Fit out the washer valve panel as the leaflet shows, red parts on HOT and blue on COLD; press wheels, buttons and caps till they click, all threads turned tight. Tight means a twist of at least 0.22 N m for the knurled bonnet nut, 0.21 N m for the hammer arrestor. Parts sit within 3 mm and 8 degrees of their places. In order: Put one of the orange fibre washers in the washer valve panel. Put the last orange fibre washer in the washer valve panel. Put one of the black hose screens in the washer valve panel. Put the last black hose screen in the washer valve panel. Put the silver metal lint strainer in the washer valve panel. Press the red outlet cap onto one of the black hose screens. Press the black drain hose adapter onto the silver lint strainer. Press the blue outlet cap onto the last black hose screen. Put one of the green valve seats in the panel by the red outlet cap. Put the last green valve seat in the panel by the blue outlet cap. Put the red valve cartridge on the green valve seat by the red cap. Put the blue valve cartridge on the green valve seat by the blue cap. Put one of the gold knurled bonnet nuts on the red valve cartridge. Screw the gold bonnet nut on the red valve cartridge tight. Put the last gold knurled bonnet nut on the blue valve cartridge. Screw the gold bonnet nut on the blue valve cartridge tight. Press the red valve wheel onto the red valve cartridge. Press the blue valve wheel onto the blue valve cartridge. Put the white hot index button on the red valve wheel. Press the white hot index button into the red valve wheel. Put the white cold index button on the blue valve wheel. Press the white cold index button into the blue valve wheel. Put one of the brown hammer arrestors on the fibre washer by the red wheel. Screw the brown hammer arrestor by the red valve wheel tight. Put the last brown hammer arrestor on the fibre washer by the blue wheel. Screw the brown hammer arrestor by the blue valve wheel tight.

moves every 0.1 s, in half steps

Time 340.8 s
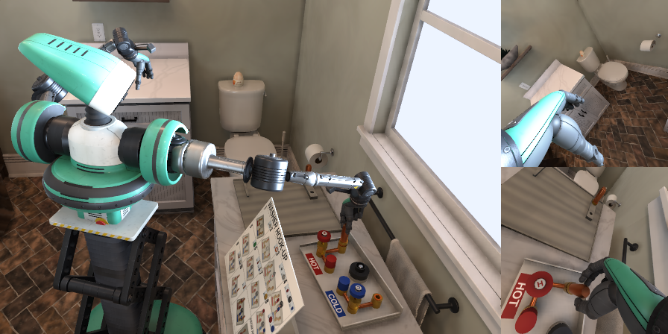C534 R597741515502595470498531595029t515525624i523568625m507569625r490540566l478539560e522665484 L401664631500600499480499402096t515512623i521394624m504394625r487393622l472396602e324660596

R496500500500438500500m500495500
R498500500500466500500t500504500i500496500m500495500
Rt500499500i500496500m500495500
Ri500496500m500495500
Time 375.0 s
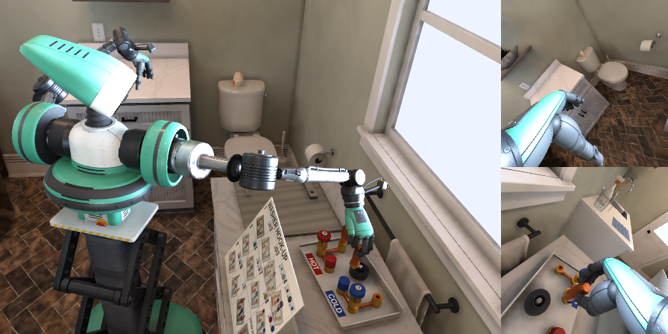C534 R596725475500600500525500403017t515532623i524564625m505564624r490543556l478541551e514652467 L401664631500600499480499402096t515512623i521394624m504394625r487393622l472396602e325661596

hold
hold
B498499501
B492497505
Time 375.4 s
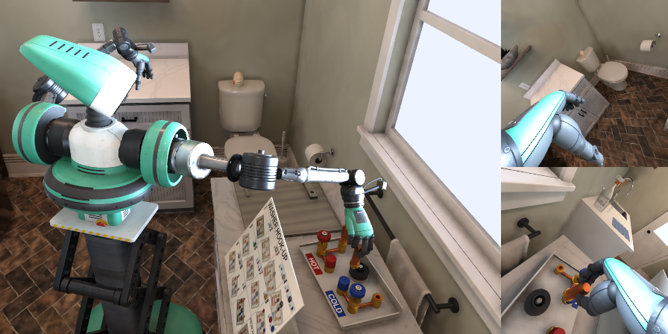C534 R596726475500600500526500403017t515532623i524564625m505564624r490543556l478541551e514652466 L401664631500600499480499402096t515512623i521394624m504394625r487393622l472396602e325661596

B483495510
B473492515
B464489519
B458487523
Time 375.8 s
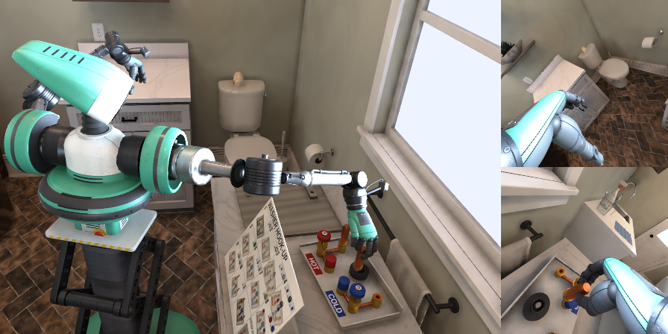C534 R598725472500600500531500405017t515532623i524564625m505564624r490543556l478541551e517652460 L395664618500600499485499401096t515512623i521394624m504394625r487393622l472396602e322661581

B453485527
B448483529
B445482531
B445482531
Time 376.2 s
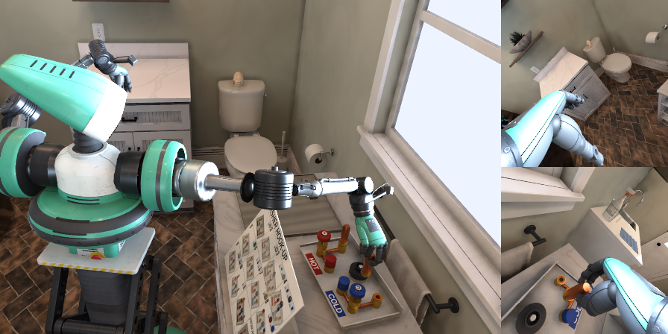C534 R604726466500600500539500408017t515532623i524564625m505564624r490543556l478541551e523652448 L388664593501600499494499400096t515512623i521394624m504394625r487393622l472396602e319661551

B445482531
B446483530
B449484529
B455485526
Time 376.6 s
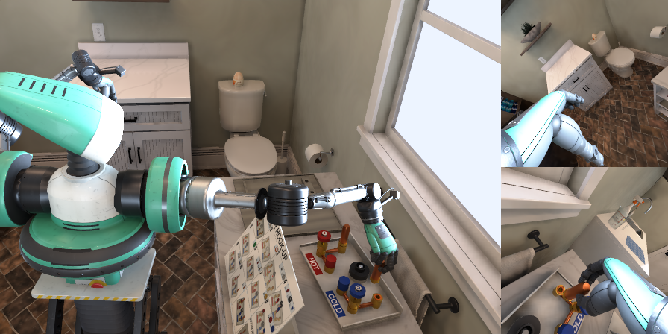C534 R609726461500600500547500412017t515532623i524564625m505564624r490543556l478541551e531652435 L384664567501600500503500400096t515512623i521394624m504394625r487393622l472396602e318661519

B461487522
Ri497486495 B468490518
B476493513
B485495508
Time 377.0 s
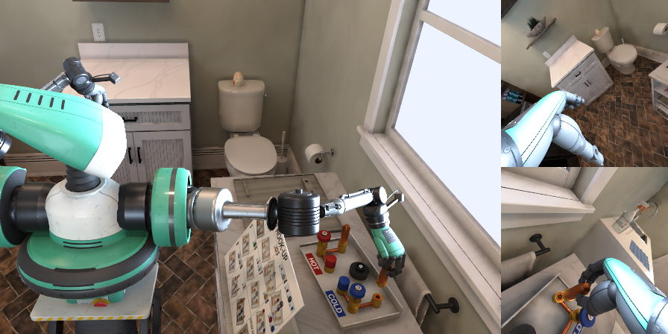C534 R613726458500600501552501414017t515532623i523565625m505563624r490543556l478541551e537652428 L382663553500600500508500400096t515512623i521394624m504394625r487393622l472396602e319661500

hold
hold
hold
hold
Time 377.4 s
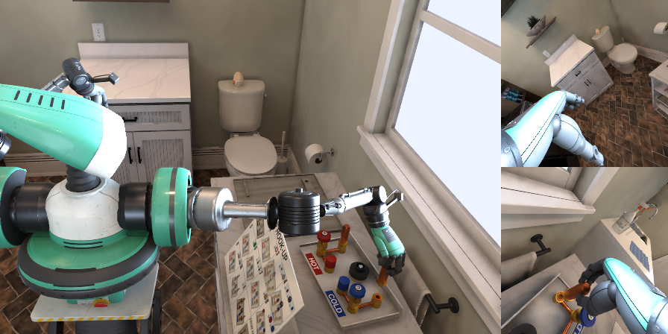C534 R613726459500600500552500414017t515532623i523565625m505563624r490543556l478541551e537652427 L382664554501600499508499400096t515512623i521394624m504394625r487393622l472396602e319661498

hold
hold
hold
hold
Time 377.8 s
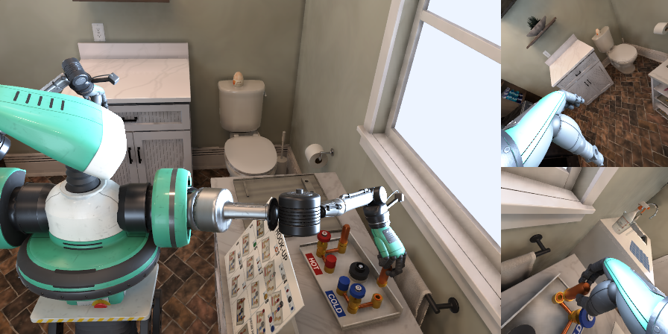C534 R613726458500600500552500414017t515532623i523565625m505563624r490543556l478541551e537652427 L382664553501600499508499400096t515512623i521394624m504394625r487393622l472396602e319661498

hold
hold
R498492495500486500500
R498488489500470500500
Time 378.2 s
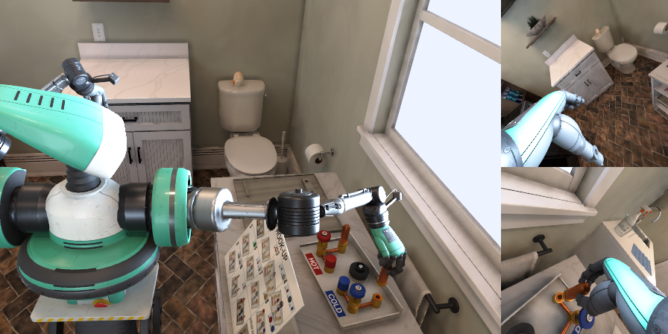C534 R613725458500600500558500418017t515532623i523565625m505563624r490543556l478541551e537651426 L382664553501600499508499400096t515512623i521394624m504394625r487393622l472396602e319661498

R497496484500456500500
R498508487500444500500
R499518496500440500500
R501520503500438500500
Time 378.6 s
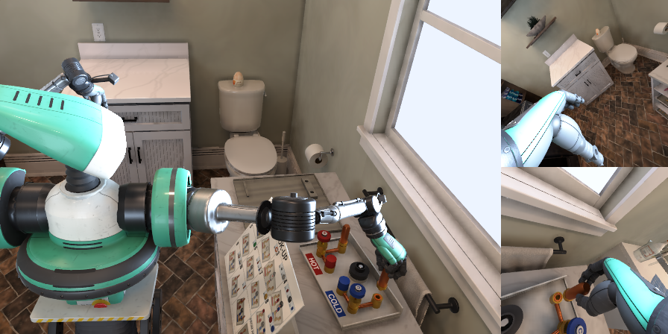C534 R613727456500600500586500449017t515532623i523565625m505563624r490543556l478541551e533647416 L382664553501600499508499400096t515512623i521394624m504394625r487393622l472396602e319661498

R501522504500436500500
R499522504500438500500
R499520504502442501500
R499520502502446501500
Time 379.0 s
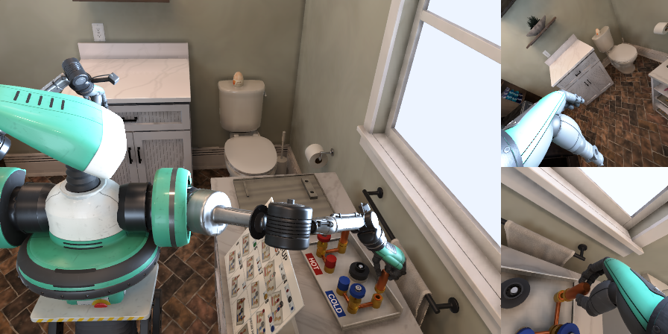C534 R613732457500600499600500493017t515532623i523565625m505563624r490543556l478541551e529647410 L382664553501600499508499400096t515512623i521394624m504394625r487393622l472396602e319661498

R500520500501454498500
R500516500501466498500
R500508500500482500500
R500502500
